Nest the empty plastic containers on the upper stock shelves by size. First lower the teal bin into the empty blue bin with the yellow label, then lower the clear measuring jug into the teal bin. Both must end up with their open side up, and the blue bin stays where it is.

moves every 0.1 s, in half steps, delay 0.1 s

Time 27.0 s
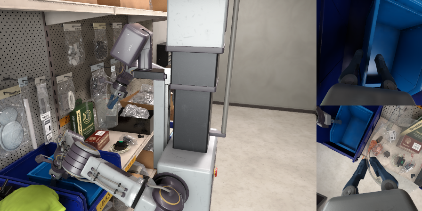C519 R443598526454588491459488590003e521566532 L398654467463589526533486593028e449589404

R447516403 L530380466
R439518389501504502500 L536386447
R435520379 L541402423
R433520373501502502500 L542416405
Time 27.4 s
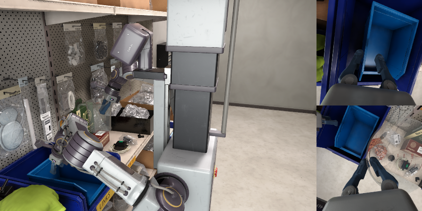C519 R434600511454588492460487591003e513564526 L403635461463589527533486593028e452578395

R433520373501502502500 L544428394
R433522373501502502500 L545436388
R433530378501502502500 L546438387
R438544384501502502500 L546438387
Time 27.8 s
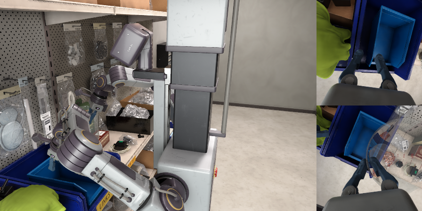C519 R422604489454588493461487591003e501564513 L410622442462589527533486593028e457572377

R451564405501502502500 L546438387
R462582431 L545440388e559480405
R478598459 L542444395e565482416
R489608478 L539450405e561486428
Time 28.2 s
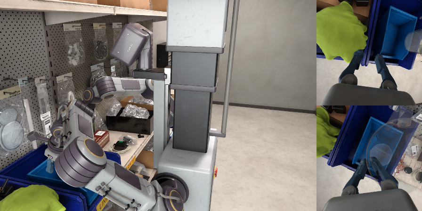C519 R415614477453588494462486592003e492568506 L416613427462589527533486593028e465569361

R496614491 L529462424
R499616498 L523472446
R501616502 L512484469
R501614502
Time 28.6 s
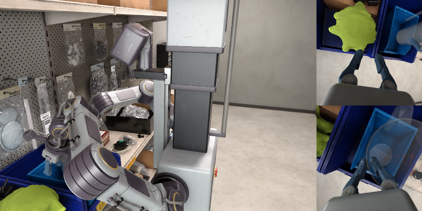C519 R414632475453588494462486592003e486575510 L421607415463589527533486593028e471568353

R501612502
R501606502
R501592502
R502572499501500502500
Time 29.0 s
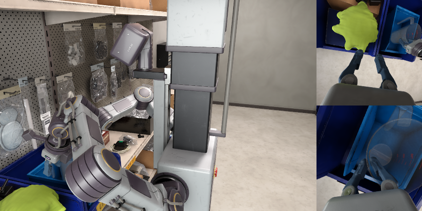C519 R414650475453588494462486592003e482583513 L421606414463589526533486593028e471568353

R500554500
R500540500
R501528502
R500516500500500500514
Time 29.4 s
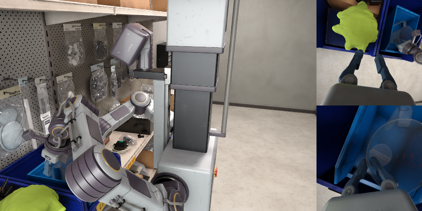C519 R414660475453588494462486592003e480587513 L421606414463589526533486593028e471568353

R500508500
hold
hold
hold
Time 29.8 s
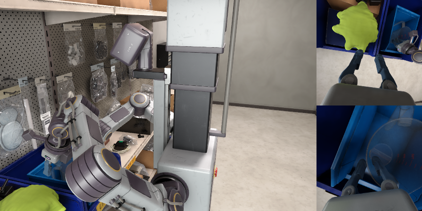C519 R414661475453588494462486592020e479587513 L421606414463589526533486593028e471568353

hold
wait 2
R500488500
R500472500
R500442500
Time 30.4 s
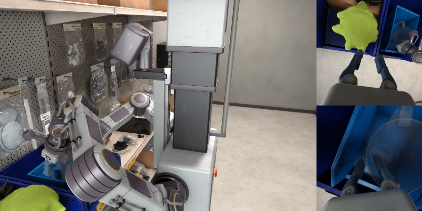C519 R414660475453588494462486592020e480587513 L421606414463589526533486593028e471568353

R503418500
R508392504
R521382509500500500512
R544384520
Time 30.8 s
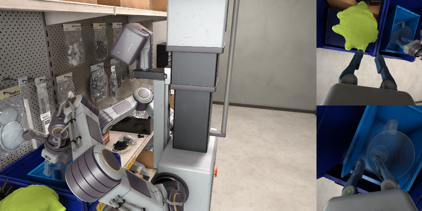C519 R415645476452588494462486592020e485579513 L421606414463589526533486593028e471568353

R567394528
R589406537
R599418541
R599428541
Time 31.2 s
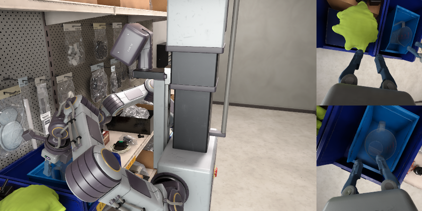C519 R427628481452588494462485592032e497570520 L421606414463589526533486593028e471568353

R591440537
R574454530
R553468521
R531482512
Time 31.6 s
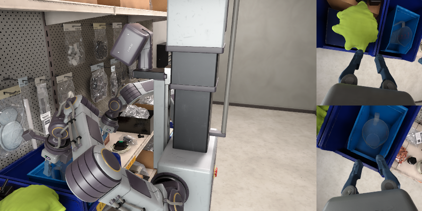C519 R440620486452588494462485592032e509567527 L421606414463589526533486593028e471568353

R515492507
hold
hold
hold
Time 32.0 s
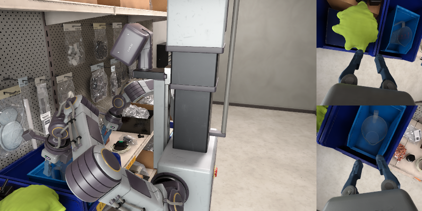C519 R442619486453588494462486592032e510567528 L421606414463589526533486593028e471568353

hold
hold
hold
hold
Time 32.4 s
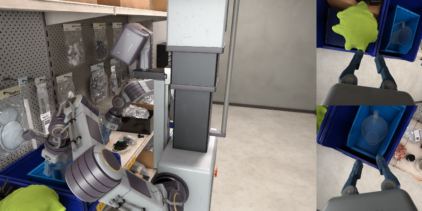C519 R442619486453588494462486592032e510567528 L421606414463589526533486593028e471568353

hold
hold
